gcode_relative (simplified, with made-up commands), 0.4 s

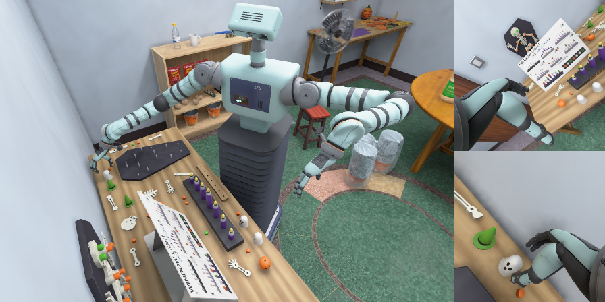R 480 -614 71, 0 0 -100, 90 -43 0, 56, tips 13 5 105, 20 74 105, 5 74 105. L 420 349 371, 0 0 -100, -91 42 0, 81, tips 13 10 103, 18 -89 104, 3 -90 105. Base. Camera 994 382 957, -67 -37 -65, -47 88 -2

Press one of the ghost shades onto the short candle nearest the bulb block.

T1 G91 G1 X0.5 Y-0.1 Z-3.9 A0.0 B0.0 C0.0 S54.5
T1 M100 (thumb) -0.1 2.7 0.0
T1 M100 (index) -0.1 -1.8 -0.1
T1 M100 (middle) 0.0 -3.1 0.0
T2 G91 G1 X-0.3 Y0.1 Z0.1
